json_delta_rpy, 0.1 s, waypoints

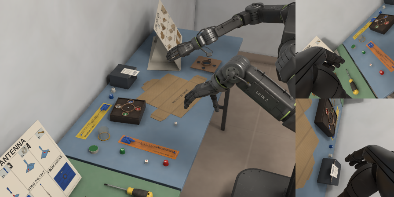R 617 -130 960, 64 -25 -73, 47 87 11, 81, tips 13 -10 103, 18 89 104, 3 90 105, -11 90 102, -24 88 86. L 325 461 1156, 0 0 -100, -100 0 0, 81, tips 13 10 103, 18 -89 104, 3 -90 105, -11 -90 102, -24 -88 86. Base. Camera 100 1429 1920, 32 -74 -60, -92 -38 -3

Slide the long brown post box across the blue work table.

{"right": {"position": {"x": -40.6, "y": -57.9, "z": -33.6}, "rotation": {"roll": 13.8, "pitch": 22.0, "yaw": -27.7}, "thumb": {"thumb_x": -0.1, "thumb_y": 0.1, "thumb_z": 0.0}, "index": {"index_x": 0.1, "index_y": -0.1, "index_z": 0.0}, "middle": {"middle_x": 0.0, "middle_y": -0.1, "middle_z": 0.0}, "ring": {"ring_x": 0.0, "ring_y": -0.2, "ring_z": 0.1}, "little": {"little_x": 0.0, "little_y": -0.1, "little_z": 0.1}}, "left": {"position": {"x": 0.0, "y": 0.7, "z": -0.1}, "rotation": {"roll": 0.1, "pitch": -0.1, "yaw": 0.0}}, "base": {"forward": -0.5, "left": 0.6, "turn_left": 0.0}}
